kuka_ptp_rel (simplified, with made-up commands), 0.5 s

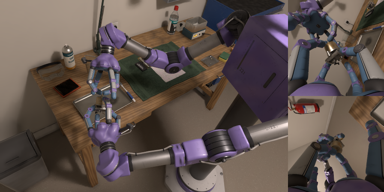R joints 39 14 86 101 -124 -130, 711 -178 296, 28 69 -67, -92 -1 -39, 2, tips 0 -11 164, 123 0 174, 0 12 164, -122 0 174. L joints 52 -9 30 -126 101 123, 727 -129 255, -4 -100 0, -95 4 -32, 38, tips 0 27 176, 60 0 179, -2 -30 178, -59 0 178. Camera 782 438 993, -27 -61 -75, -95 30 10

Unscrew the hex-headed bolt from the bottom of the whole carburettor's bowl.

R: PTP_REL {A1 0.03, A2 0.42, A3 0.52, A4 0.48, A5 -0.39, A6 -33.33}
R: GRIP(0.3)
R: SET_thumb({thumb_x 0.0, thumb_y 1.7, thumb_z -2.4})
R: SET_index({index_x -2.2, index_y 0.0, index_z 1.0})
R: SET_middle({middle_x 0.0, middle_y -2.5, middle_z -3.3})
R: SET_ring({ring_x 2.0, ring_y 0.0, ring_z 0.9})
L: PTP_REL {A1 -0.04, A2 0.00, A3 0.08, A4 -0.01, A5 0.01, A6 0.03}
L: GRIP(23.1)
